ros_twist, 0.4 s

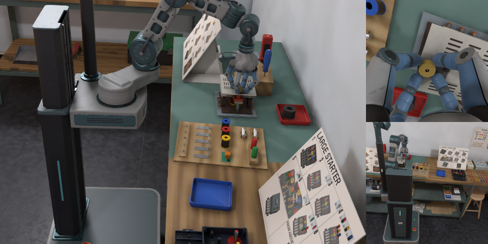R 549 24 125, -1 0 -100, 49 87 0, 32, tips 0 -25 157, 26 0 157, 0 26 157, -26 0 157. Base. Camera 215 -1570 1017, 6 83 -55, 100 -3 6

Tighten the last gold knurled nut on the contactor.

twist: {linear: {x: -0.002, y: 0.000, z: 0.000}, angular: {x: 0.02, y: 0.00, z: 2.17}}
gripper: {position: 0.032}
thumb: {thumb_x: 0.000, thumb_y: 0.000, thumb_z: 0.000}
index: {index_x: -0.003, index_y: 0.000, index_z: 0.000}
middle: {middle_x: 0.000, middle_y: 0.002, middle_z: 0.001}
ring: {ring_x: 0.000, ring_y: 0.000, ring_z: 0.000}
cmd_vel: {linear: {x: 0.000, y: 0.000}, angular: {z: 0.000}}
